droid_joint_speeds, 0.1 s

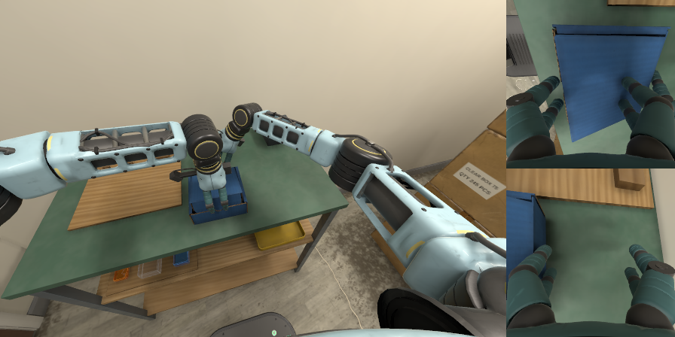R joints 75 19 -76 60 90 -59 33, 643 -11 62, 25 52 -81, 96 -6 26, 104, tips 19 -60 131, 19 60 131, -19 60 131, -19 -60 131. L joints 99 17 -101 96 90 -79 -102, 463 0 86, 14 0 -99, 99 -2 14, 82, tips 19 49 131, 19 -49 131, -19 -49 131, -19 50 131. Torso joints 672. Base. Head -15 47. Camera 132 -21 522, 66 -18 -73, -26 -97 0

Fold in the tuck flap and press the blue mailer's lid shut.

[0.00, 0.00, 0.00, -0.01, 0.00, 0.00, -0.01, 0.07, 0.000, 0.000, 0.000, 0.000, 0.000, 0.000, 0.000, 0.000, 0.000, 0.000, 0.000, 0.000, 0.00, -0.01, 0.00, -0.06, 0.01, 0.00, -0.06, 0.33, 0.000, 0.000, 0.000, 0.000, 0.000, 0.000, 0.000, 0.000, 0.000, 0.000, -0.013, 0.001, 0.000, 0.000, 0.000, 0.00, 0.00, 0.00]
